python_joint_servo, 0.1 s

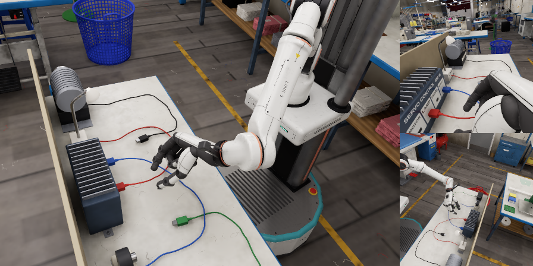R joints -29 36 91 147 -85 23, 717 111 95, 63 -18 -75, -28 -96 0, 24, tips 21 35 177, 22 99 178, 9 62 103, -14 58 93, -30 55 84. Torso joints 483. Base. Camera 1025 613 817, -48 -55 -69, -80 59 9
arm.servo_j([-0.512, 0.630, 1.590, 2.573, -1.483, 0.406])
arm.gripper.move(0.024)
arm.move_thumb(0.021, 0.035, 0.177)
arm.move_index(0.022, 0.099, 0.178)
arm.move_middle(0.009, 0.062, 0.103)
arm.move_ring(-0.014, 0.058, 0.093)
arm.move_little(-0.030, 0.055, 0.084)
torso.move(0.483)
base.move(0.000, 0.000, 0.000)

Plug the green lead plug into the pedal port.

arm.servo_j([-0.595, 0.658, 1.563, 2.641, -1.550, 0.467])
arm.move_index(0.021, 0.098, 0.178)
arm.move_middle(0.009, 0.062, 0.105)
arm.move_little(-0.030, 0.056, 0.084)
